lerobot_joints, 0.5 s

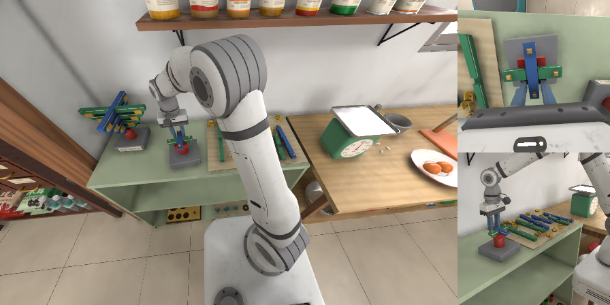R joints -35 26 95 0 58 27, 514 312 117, 1 1 -100, -13 99 0, 29. Torso joints 385. Base. Camera -1 142 610, 62 -7 -78, -11 -99 0
{"j1.pos": -34.5, "j2.pos": 26.2, "j3.pos": 94.6, "j4.pos": -0.2, "j5.pos": 58.5, "j6.pos": 27.4, "grip.pos": 26, "t1.pos": 384.9, "forward.pos": 0.0, "left.pos": 0.0, "turn_left.pos": 0.0}

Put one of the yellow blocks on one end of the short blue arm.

{"j1.pos": -32.5, "j2.pos": 20.1, "j3.pos": 94.0, "j4.pos": -0.2, "j5.pos": 65.1, "j6.pos": 28.1, "grip.pos": 38, "t1.pos": 384.9, "forward.pos": -0.3, "left.pos": 0.0, "turn_left.pos": 0.0}
